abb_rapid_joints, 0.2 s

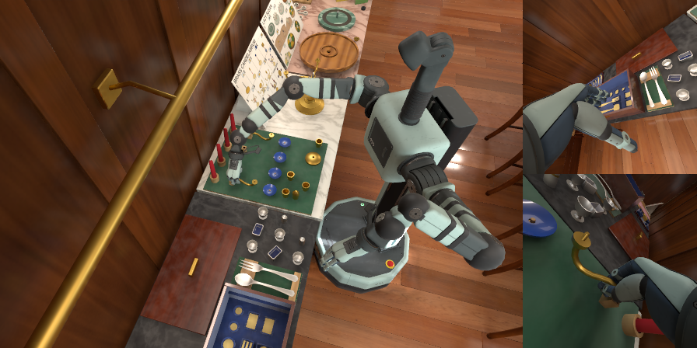R joints 97 22 35 57 1 -33 -81, 635 -162 39, 1 0 -100, 50 87 0, 0, tips 13 40 103, 20 40 105, 4 36 101, -9 37 47. L joints 170 71 47 115 84 -11 -50, 425 369 354, 0 0 -100, -100 -1 0, 81, tips 13 10 103, 18 -89 104, 3 -89 105, -11 -90 102. Torso joints 717. Base. Camera 711 687 1344, -12 -55 -83, -97 24 -2
T_ROB_R: MoveAbsJ [96.6,21.7,35.4,56.6,1.3,-33.1,-80.8], vmax, fine, tool0;
T_ROB_R: g_MoveTo 0.0;
T_ROB_R: Set_thumb [13.2,40.2,102.6];
T_ROB_R: Set_index [20.0,40.0,104.7];
T_ROB_R: Set_middle [4.5,36.1,101.4];
T_ROB_R: Set_ring [-8.9,36.6,46.9];
T_ROB_L: MoveAbsJ [170.5,70.5,47.4,114.8,83.6,-11.2,-50.1], vmax, fine, tool0;
T_ROB_L: g_MoveTo 80.6;
T_ROB_L: Set_thumb [12.6,10.3,103.3];
T_ROB_L: Set_index [17.7,-89.0,104.3];
T_ROB_L: Set_middle [3.4,-89.5,105.3];
T_ROB_L: Set_ring [-10.5,-90.1,102.1];
Set_torso [717.1];
Set_base [0.0,0.0,0.0];

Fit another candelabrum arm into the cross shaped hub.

T_ROB_R: MoveAbsJ [101.7,22.7,34.7,60.4,2.7,-33.7,-79.6], vmax, fine, tool0;
T_ROB_R: Set_thumb [16.2,66.2,87.6];
T_ROB_R: Set_index [14.3,24.2,95.9];
T_ROB_R: Set_middle [3.2,27.5,96.4];
T_ROB_R: Set_ring [-8.9,36.5,46.8];
T_ROB_L: MoveAbsJ [170.5,70.6,47.4,114.9,83.6,-11.2,-50.1], vmax, fine, tool0;
